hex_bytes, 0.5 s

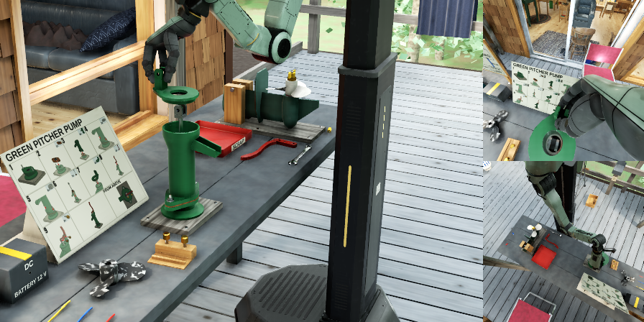R -204 587 1988, 0 88 -48, -85 25 46, 20, tips 19 39 148, 30 76 150, 8 79 150, -14 51 67. Base. Camera 1761, 0 38 92, 100 -1 0

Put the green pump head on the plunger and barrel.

74484E98C86B7DC7C9F5E800800800800800800800800800800800800800800800
